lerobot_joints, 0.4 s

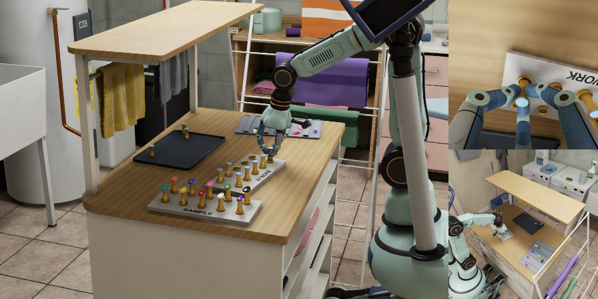R joints 3 -13 122 -3 48 -63, 367 -28 901, 17 -6 -98, 46 89 3, 7, tips 0 -12 146, 10 5 146, -9 5 145. Torso joints 82. Base. Camera -60 1735 1600, 29 -89 -36, -95 -31 0
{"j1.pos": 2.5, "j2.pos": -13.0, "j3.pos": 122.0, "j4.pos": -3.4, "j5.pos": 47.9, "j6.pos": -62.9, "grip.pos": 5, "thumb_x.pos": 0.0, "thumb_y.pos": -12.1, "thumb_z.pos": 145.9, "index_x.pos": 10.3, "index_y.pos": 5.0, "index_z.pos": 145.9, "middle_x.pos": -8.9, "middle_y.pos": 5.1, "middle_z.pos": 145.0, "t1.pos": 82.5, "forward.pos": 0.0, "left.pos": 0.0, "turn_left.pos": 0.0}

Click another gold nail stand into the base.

{"j1.pos": 2.5, "j2.pos": -12.1, "j3.pos": 123.1, "j4.pos": -3.5, "j5.pos": 45.9, "j6.pos": -62.8, "grip.pos": 0, "thumb_x.pos": 0.5, "thumb_y.pos": 5.2, "thumb_z.pos": 135.9, "index_x.pos": -8.8, "index_y.pos": -10.4, "index_z.pos": 130.9, "middle_x.pos": 6.3, "middle_y.pos": -4.0, "middle_z.pos": 135.0, "t1.pos": 82.4, "forward.pos": 0.0, "left.pos": 0.0, "turn_left.pos": 0.0}
